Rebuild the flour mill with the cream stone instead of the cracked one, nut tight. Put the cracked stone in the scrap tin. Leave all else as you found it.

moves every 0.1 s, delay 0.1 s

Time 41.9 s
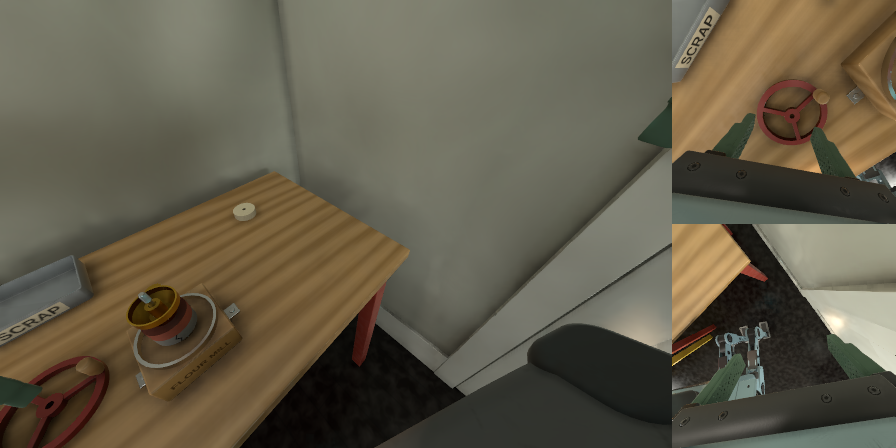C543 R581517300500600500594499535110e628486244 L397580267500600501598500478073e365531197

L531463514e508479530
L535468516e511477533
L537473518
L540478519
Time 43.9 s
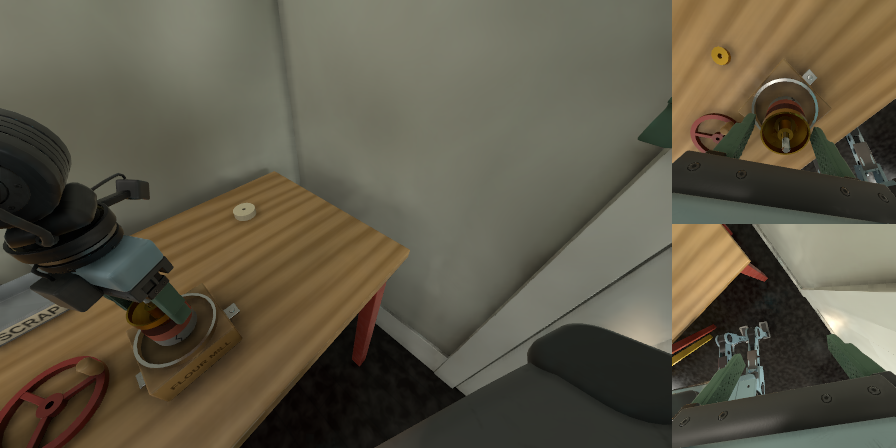C543 R581517300500600500594500535110e629486244 L439572287500600501598500478069e380519236

hold
hold
hold
L499492500
L499484500
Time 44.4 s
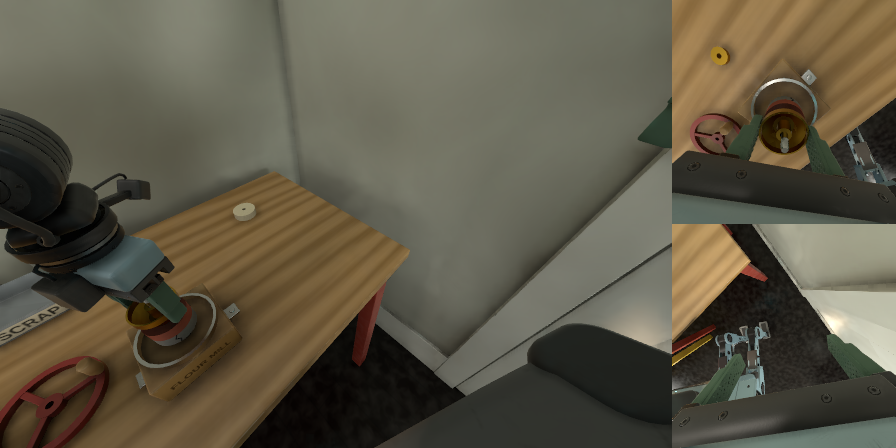C543 R581517300500600500594500535110e629486244 L439572287500600500598500478057e380519236

L499474500
L499466500e505482497
L499460500e507477496
L499460503500500501500e507482499
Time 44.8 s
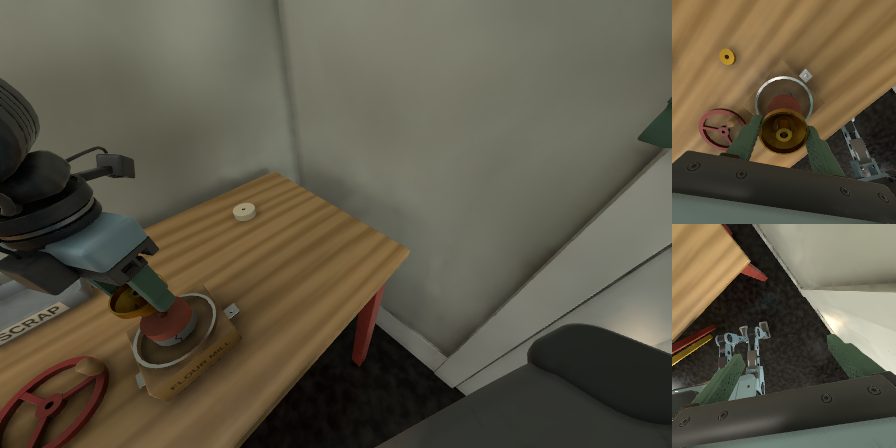C543 R581517300500600500594500535110e629486244 L439562286501600500598499478057e381514235

L496477518e510492509
L493498534e512501517
L491516541e511509520
L491527541500501500500e509514519
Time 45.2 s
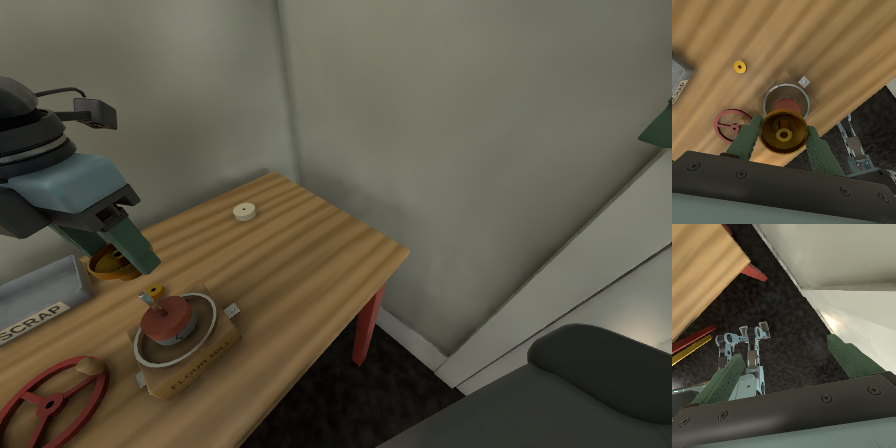C543 R581517300500600500594499535110e628486244 L437552294500600500598500478057e386510238

L491534538501501500500
L492537536
L493539533
L494542530
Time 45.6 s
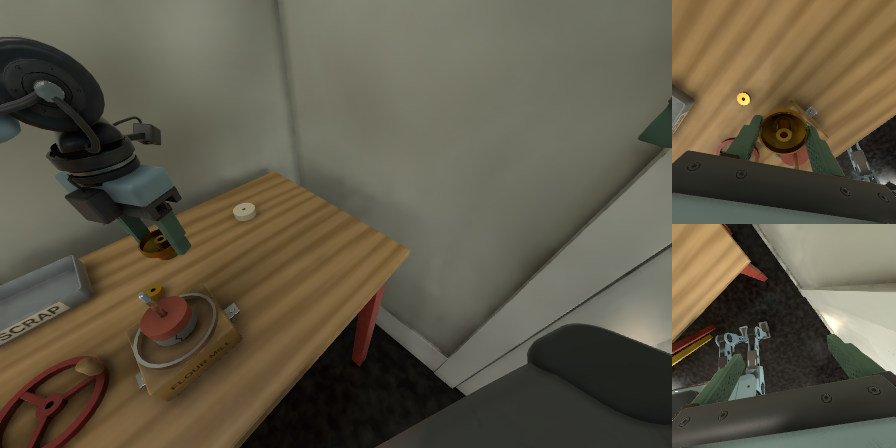C543 R581517300500600500594499535110e629486244 L433565310500600500597500477057e390517247

L495544525501501500500
L496544520
L497539513
L499533507
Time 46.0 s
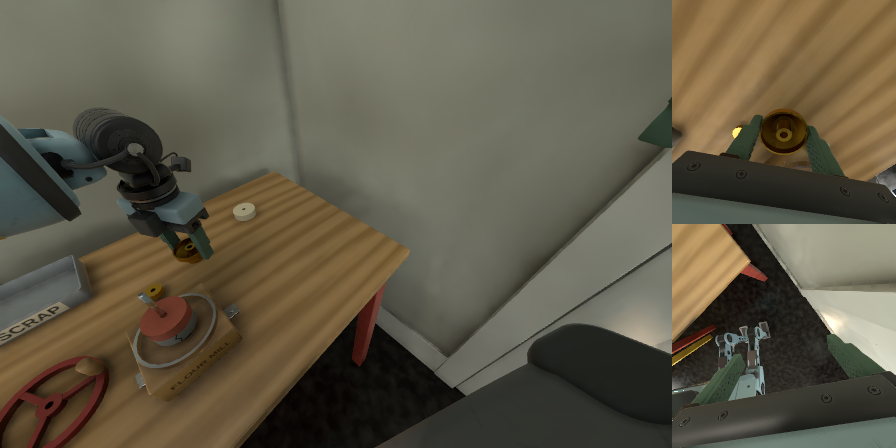C543 R581517300500600500594499535110e629486244 L431584321500600500597500477057e394527254

L499524502
L500517500
L500509500
L501506500e501500501
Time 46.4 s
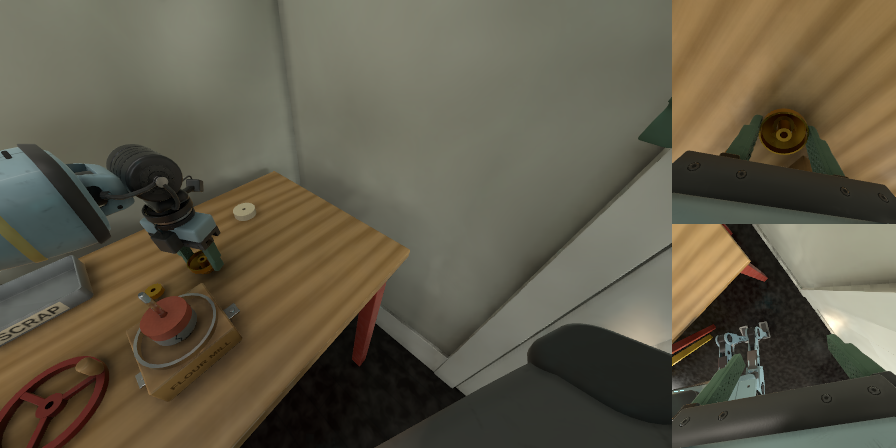C543 R581517300500600500594499535110e629486244 L430595323500600500597500477057e394533255

Le501499501
hold
hold
hold
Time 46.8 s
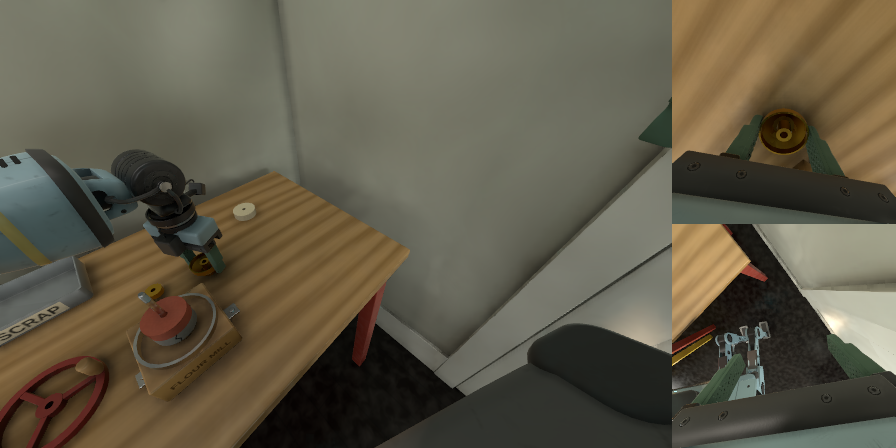C543 R581517300500600500594500535110e629486244 L430596323500600500597500477057e395533255

hold
L500501500500500500517
hold
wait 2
L500493500
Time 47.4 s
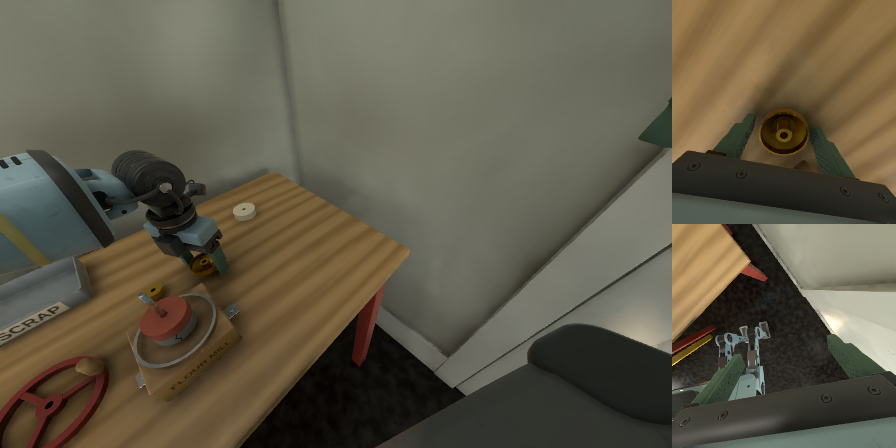C543 R581517300500600500594500535110e628486244 L430596323500600500597500477074e395533255

L500482500
L500471496
L502464489
L504463479
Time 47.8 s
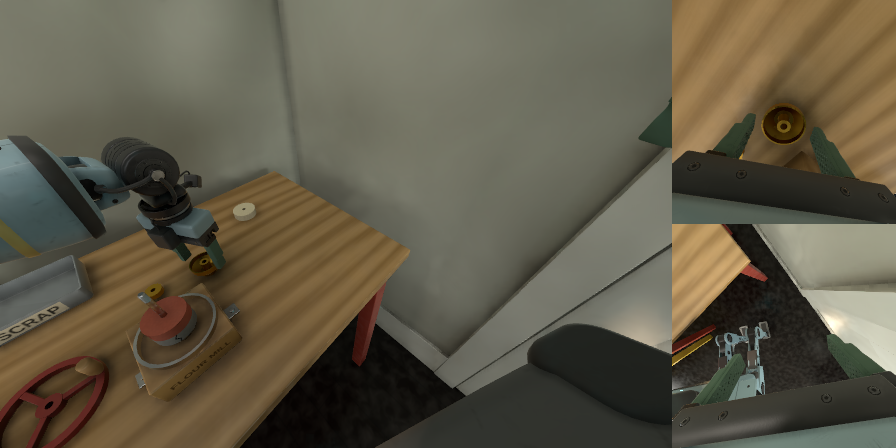C543 R581517300500600500594500535110e628486244 L430590322500600500597500476074e394530254

L507467470e488479484
L508473464e485482480
L509478460499499500500e485485479
L509483457
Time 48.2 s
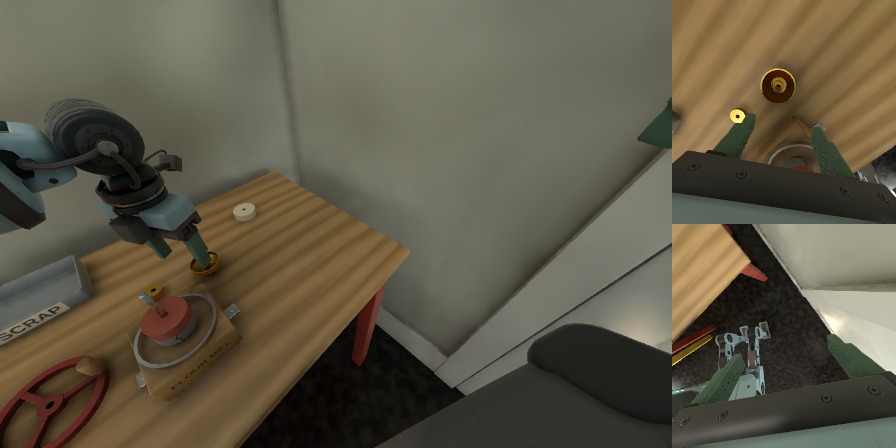C543 R581517301500600500594500535110e629486244 L433575311500600501597501477074e389522248

L509486456
L509494459
L508505465
L505514476499499499500
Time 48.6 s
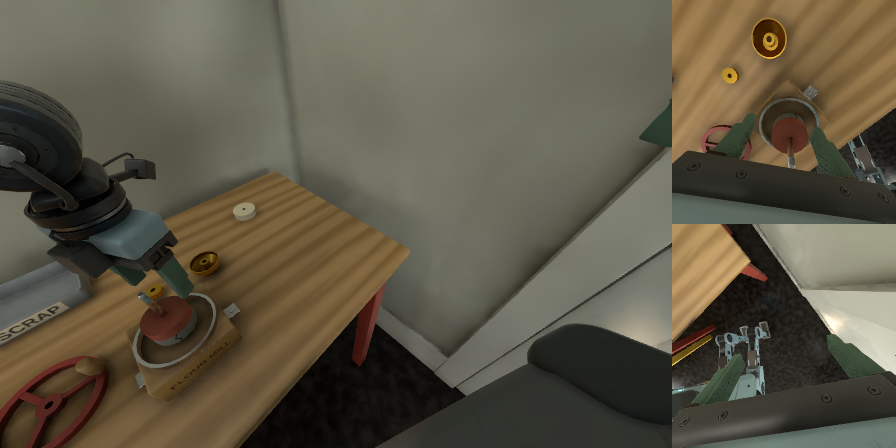C543 R581517300500600500594500535110e628486244 L437569293499600501597501477074e382518239

L502517490
L500515498
L501511500
L500508500
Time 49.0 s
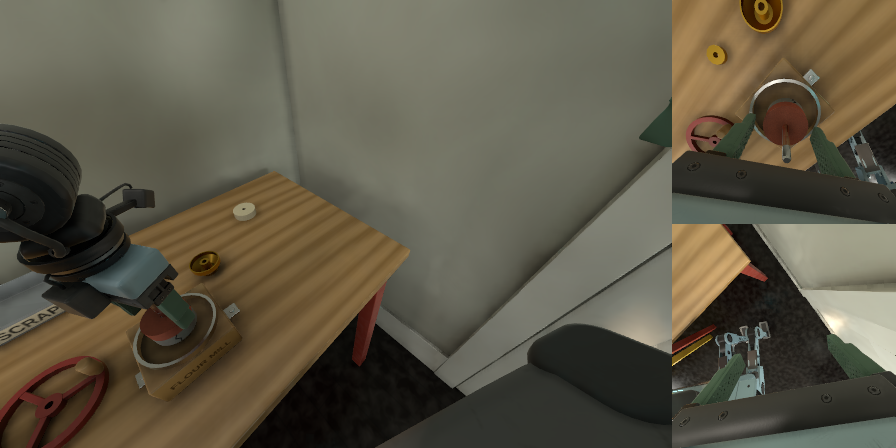C543 R581517300500600500594500535110e629486244 L438575286500600500598500478074e380521236

L500505500e502497501
Le501497500
hold
L500500500500500500469
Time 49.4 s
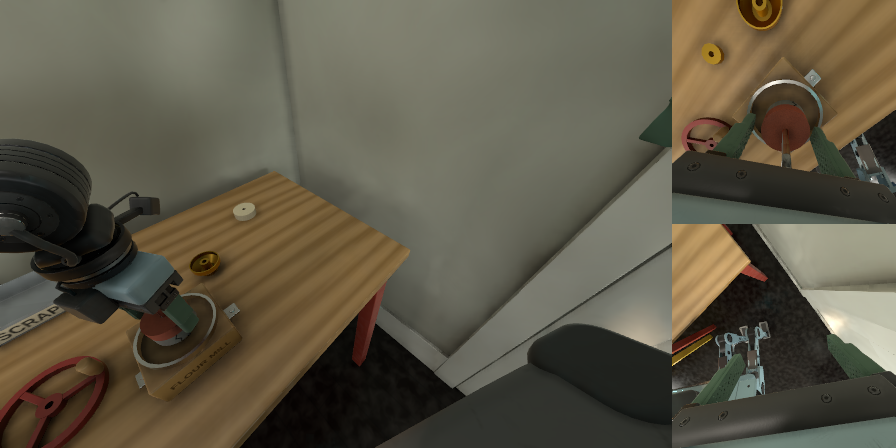C543 R581517300500600500594500535110e628486244 L439578286500600500598500478074e380521236

hold
hold
hold
hold
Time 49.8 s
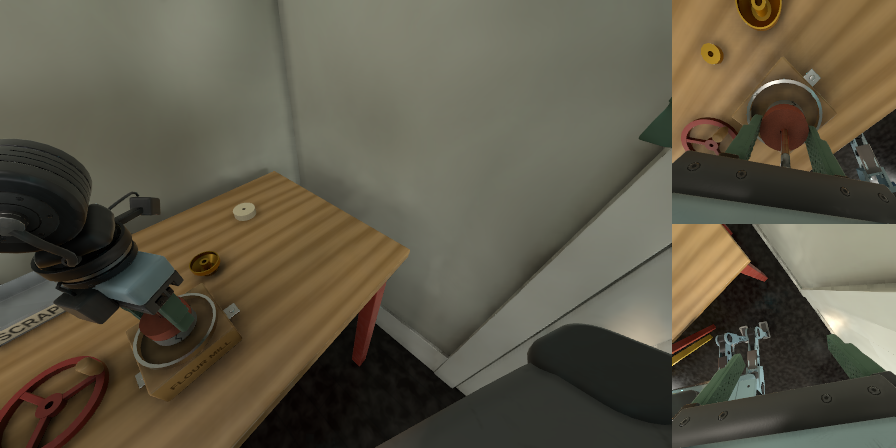C543 R581517300500600500594500535110e628486244 L439578286500600500598500478057e380521236

hold
L499492501
L499483501
L499471501
L499461501
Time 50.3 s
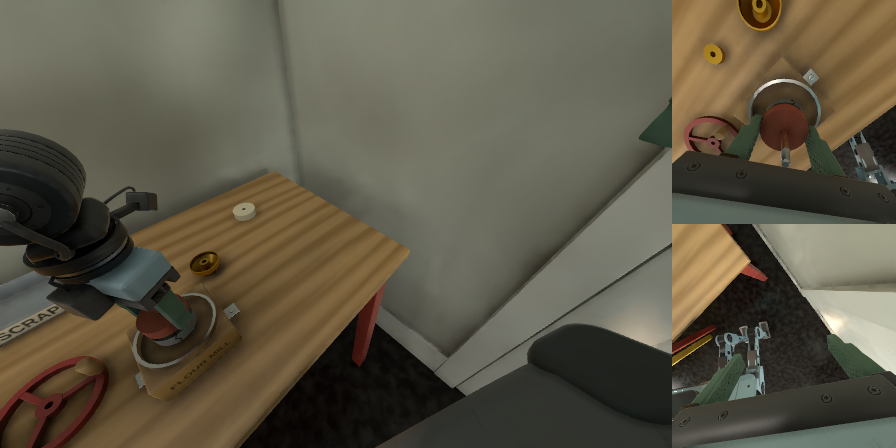C543 R581517300500600500594500535110e628486244 L439575286500600500598500478057e380520236

L499455501
L501455503e508478499
L510467517e517480512
L521485532
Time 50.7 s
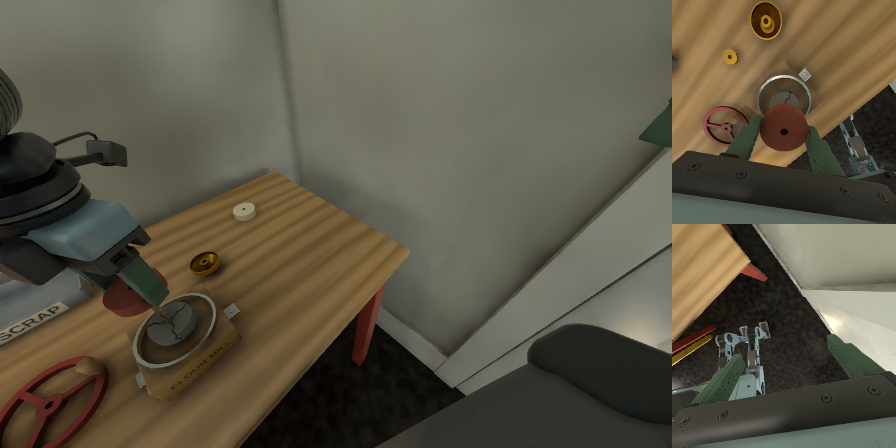C543 R581517300500600500594499535110e628486244 L439558287500600500598500478057e382512235

L526506539
L526520540
L524529537501501500500
L522535533
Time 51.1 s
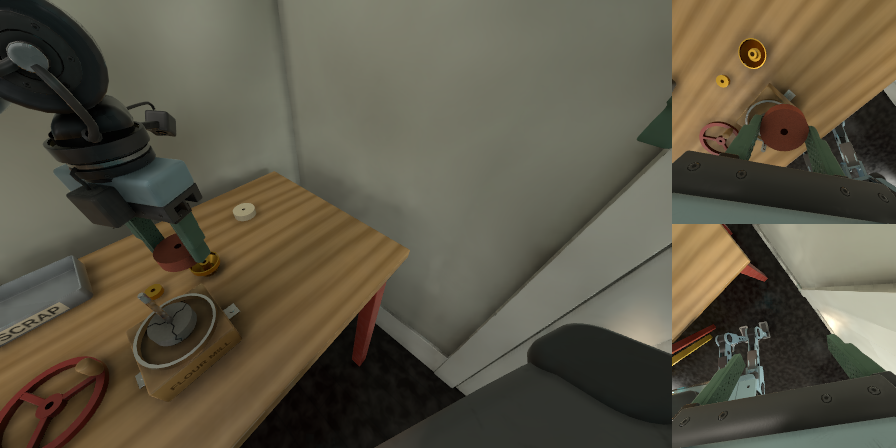C543 R581517301500600500594499535110e628486244 L448558302500600499598500478057e394511248

L519541529
L516545525
L512547519501501500500e514523516
L508548513e511520512
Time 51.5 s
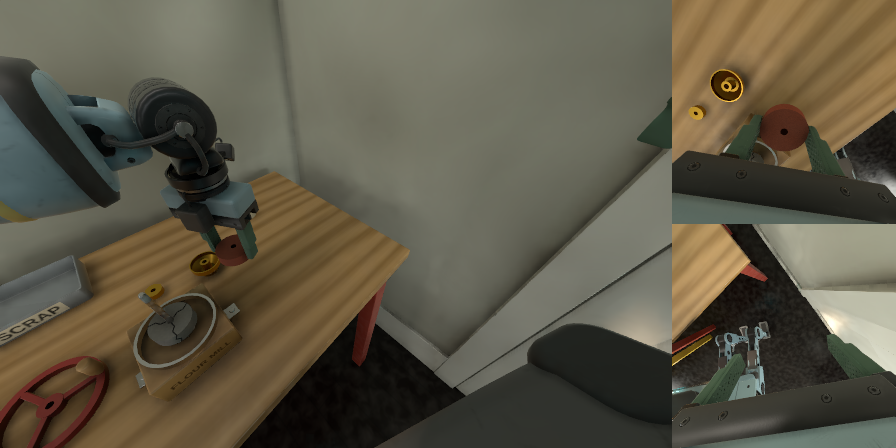C543 R581517300500600500594499535110e628486244 L457575315500600500597500477057e404520259

L505543507e505519508
L503535503
L501524501
L500517500
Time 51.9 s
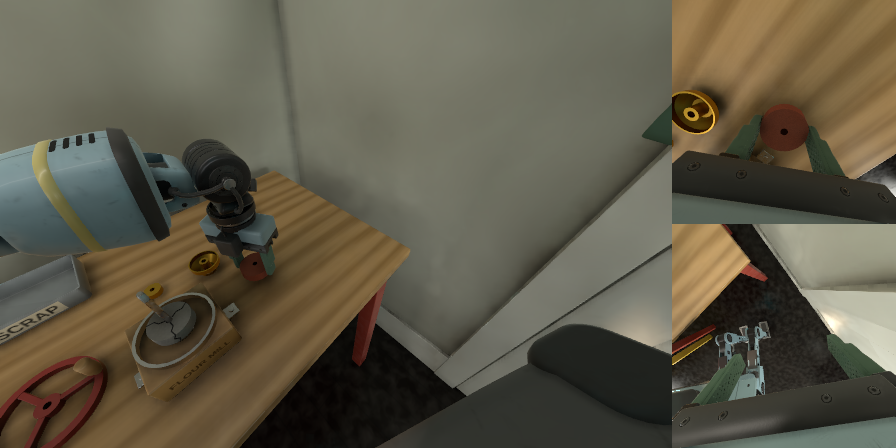C543 R581516300500600500594500535110e628486244 L460592318500600500597500476057e407528263

L500510500
L500506500
hold
hold
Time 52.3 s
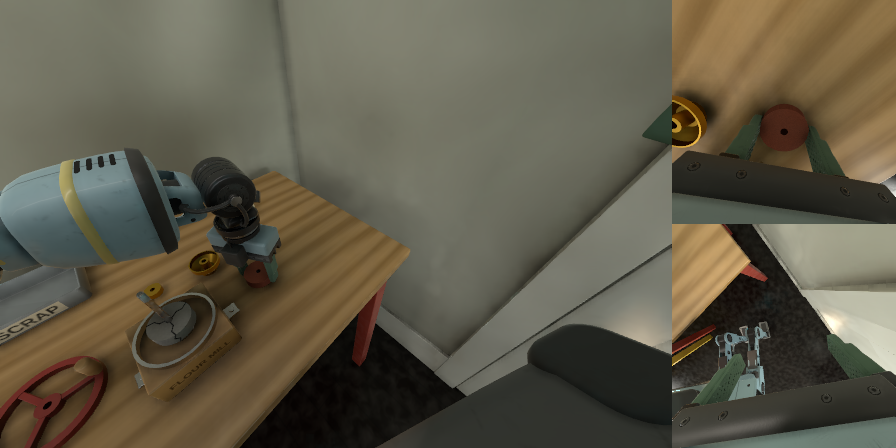C543 R581516300500600500594499535110e628486244 L460597319500600500597500476057e407531264

L500500500
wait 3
L500500500500500500516
hold
hold
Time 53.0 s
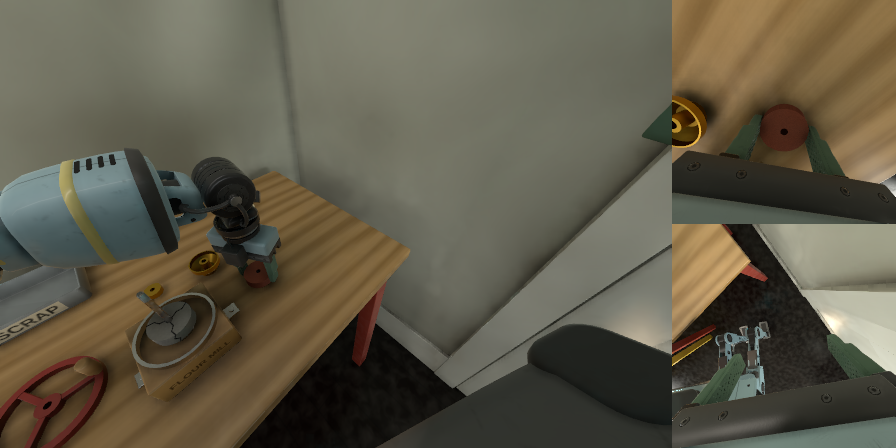C543 R581516300500600500594500535110e628486244 L460597318500600500597500476064e407530263

hold
L500499500
L499495500
L499488500
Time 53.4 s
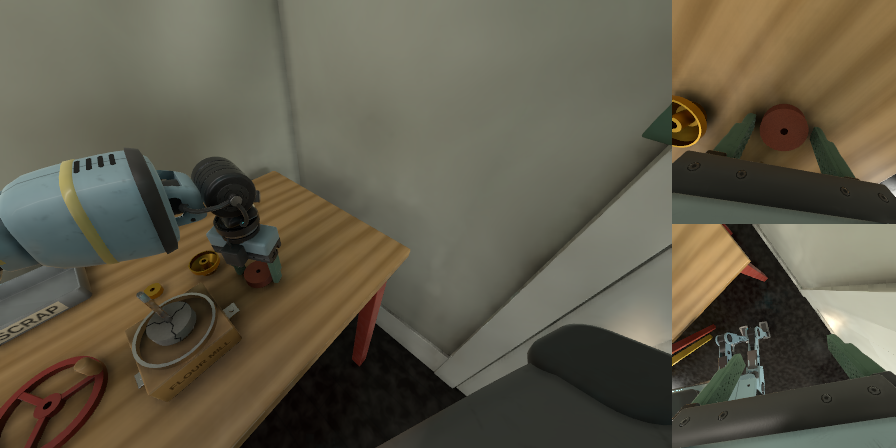C543 R581516300500600500594500535110e628486244 L460597318500600500597500476073e407530263

L500481500
L498475497
L493468489
L487466479
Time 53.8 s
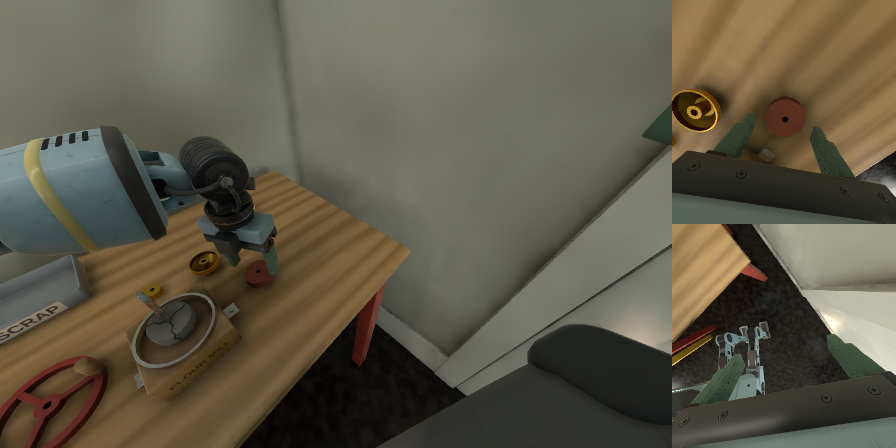C543 R581516300500600500594500535110e628486244 L459588317500600500597500476073e406527262

L481470471
L477478466499499500500
L476484463
L475489462e471491469
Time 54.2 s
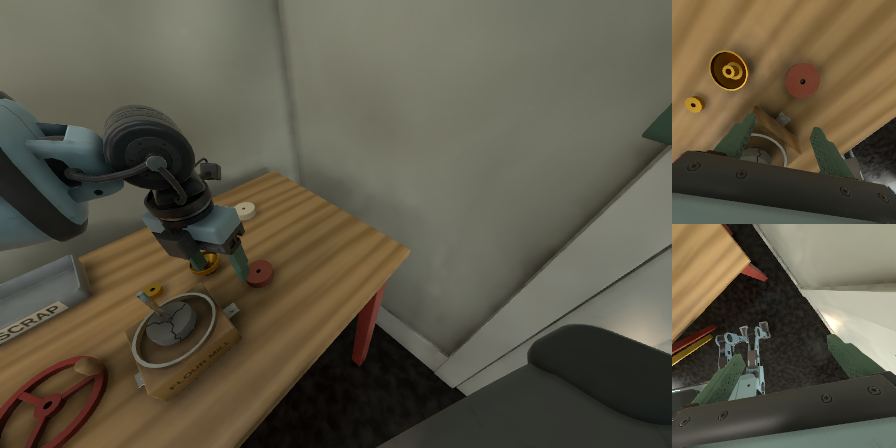C543 R581516300500600500594500535110e628486244 L450576305500600501597500477073e396520254

L476493462
L478500465
L483508473500499500500
L489514483
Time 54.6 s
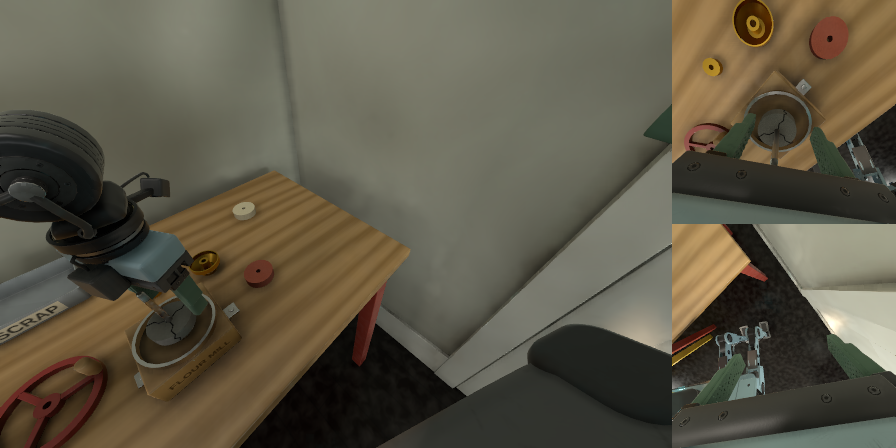C543 R581516300500600500594500535110e628486244 L441574289500600501597500478073e384518240

L495515493499500500500
L499512498
L500507500
L500504500
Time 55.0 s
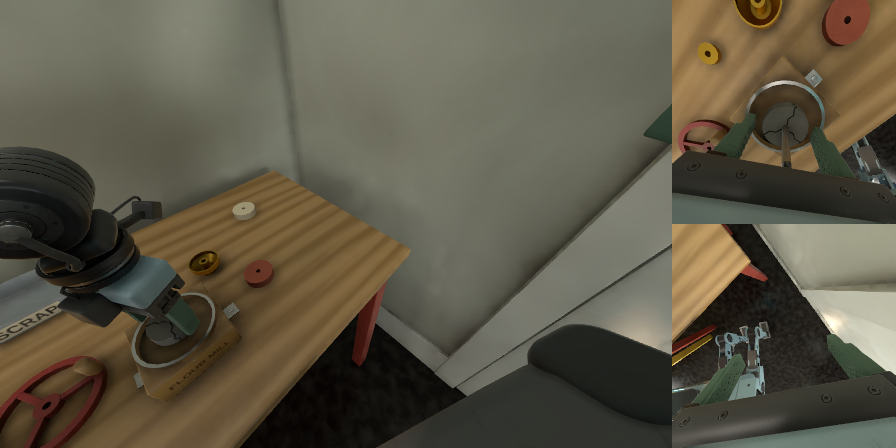C543 R581516300500600500594500535110e628486244 L439580286500600500598500478073e380521236

hold
hold
L500500500500500500469
hold
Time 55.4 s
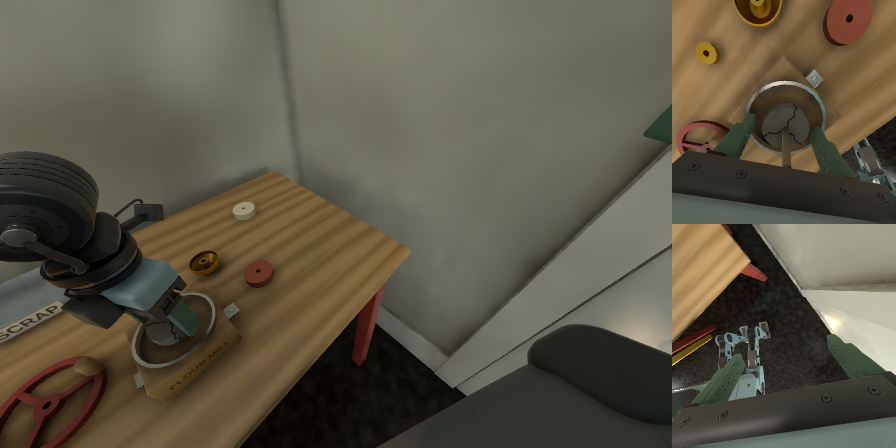C543 R581516300500600500594500535110e628486244 L439580286500600500598500478073e380521236

hold
hold
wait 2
L499493501
L499484501
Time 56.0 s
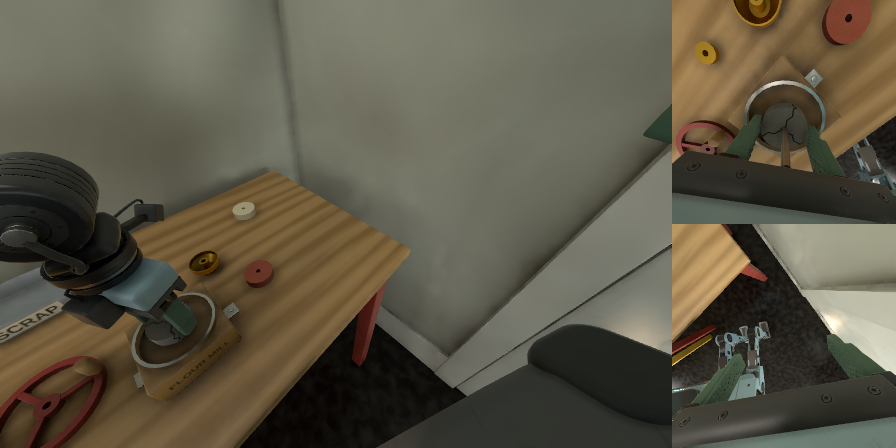C543 R581516300500600500594500535110e628486244 L439580286500600500598500478057e380521236

L499473501
L499465501e503482496
L499460501e505478496
L499456501
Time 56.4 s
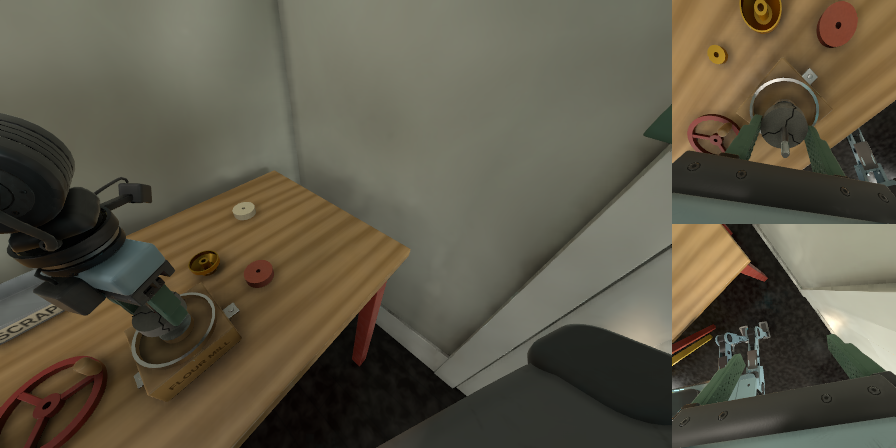C543 R581516300500600500594500535110e628486244 L439571286500600500598500478057e381517236

L499455501
L495459501
L477474505500499501500
L458492509500497500500
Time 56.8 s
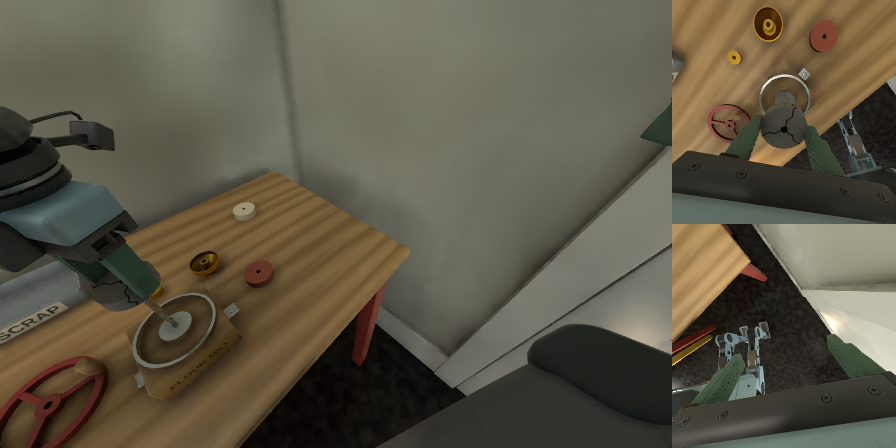C543 R581517300500600500594500535110e628486244 L438553286500600500598500478057e383510234

L447505511500495500500
L446510511500494500500e486511482
L447511512501493500500e488511484
L447512512501493501500e490511487
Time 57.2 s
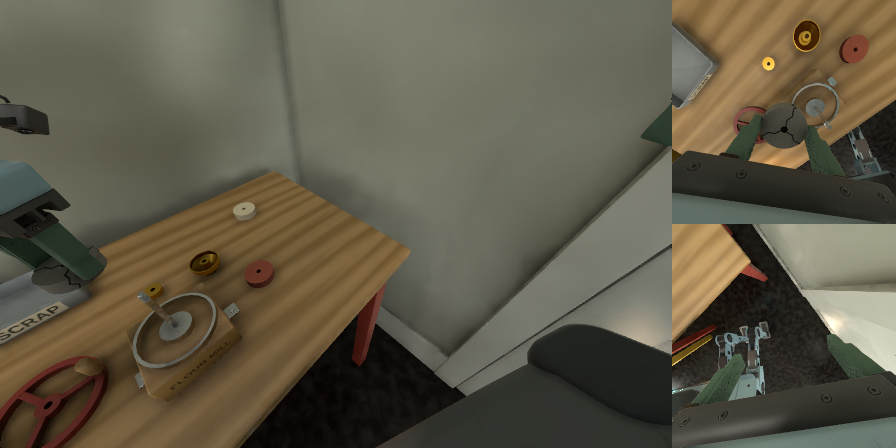C543 R581516300500600500594500535110e629486244 L418553290501600500599499484057e377513227

L447514511500494501500e492511490
L448516511500494500500e494510494
L448517511501493500500
L448518511501493501500
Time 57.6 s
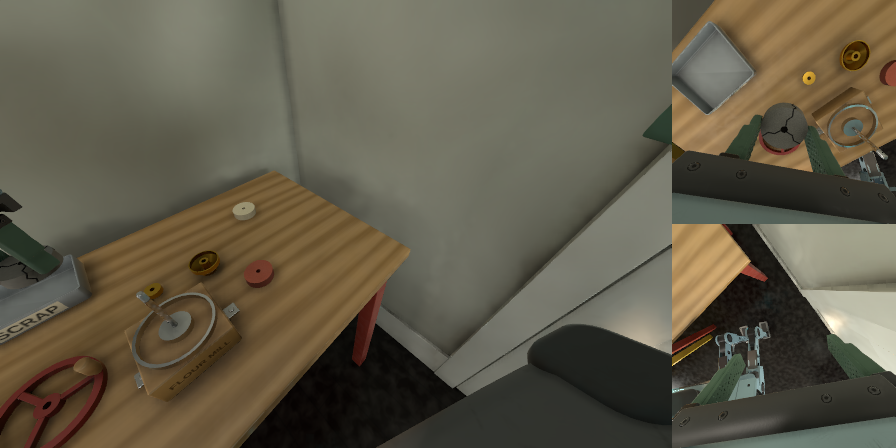C543 R581516300500600500594500535110e628486244 L395559295501600500600499494057e373518223

L449520511500493501500
L451522512500494500500
L454524511501494500500
L459526510501494501500
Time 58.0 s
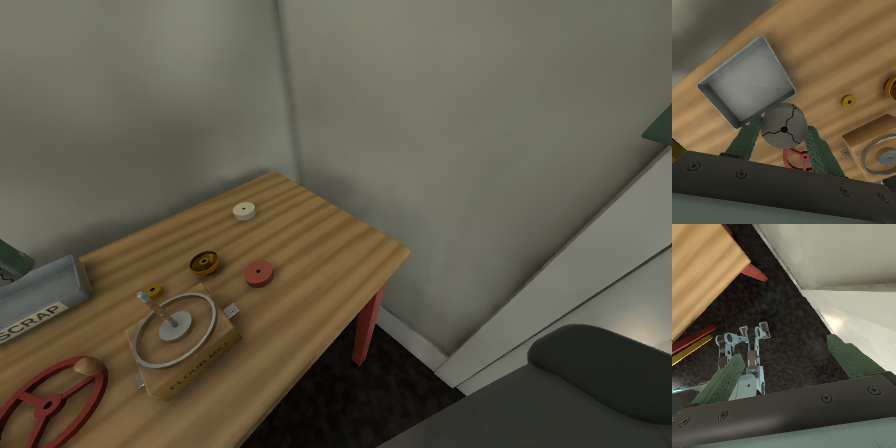C543 R581516300500600500594500535110e628486244 L372568299501600500600499504057e372523224

L470527507500495501500
L482525505500496501500
L492519503
L498511502
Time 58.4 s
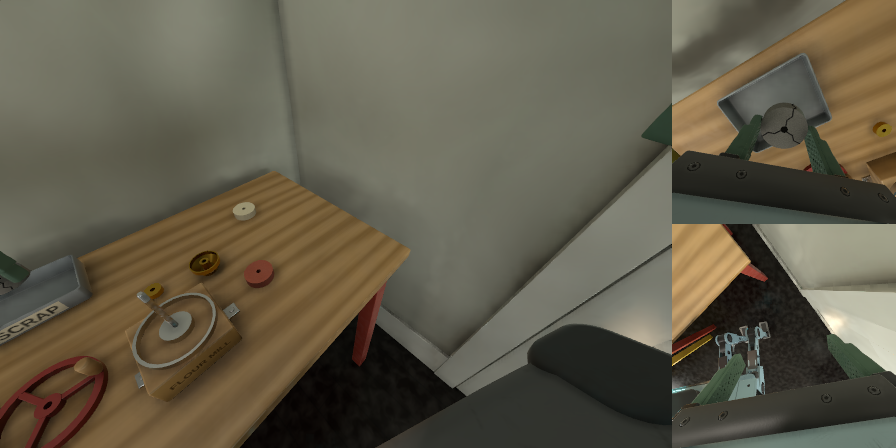C543 R581516300500600500594500535110e628486244 L359579302500600500599500512057e373529227

L501505500
L501501500
hold
hold
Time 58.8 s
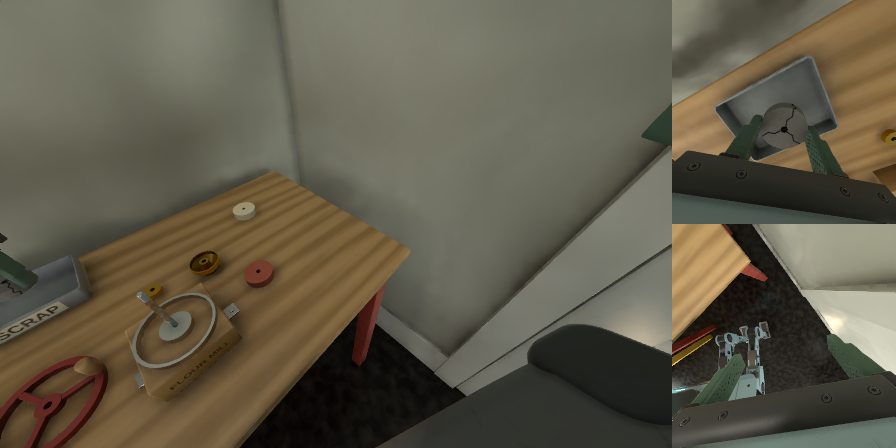C543 R581516300500600500594500535110e628486244 L358583302499600500599501513057e373530227

L496507499
L493516498
L494522499
L498523500e500505500
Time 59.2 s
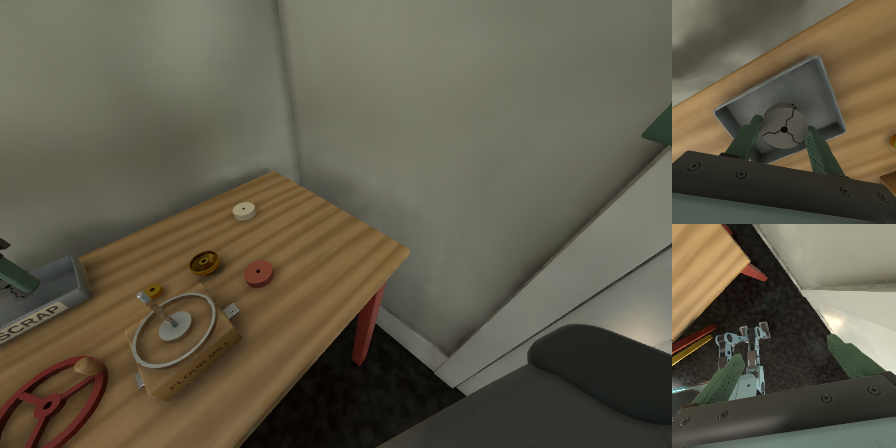C543 R581516300500600500594500535110e628486244 L356587302500600500599500512057e372532227

L500518500e500503499
L500513500
L500509500
L500505500
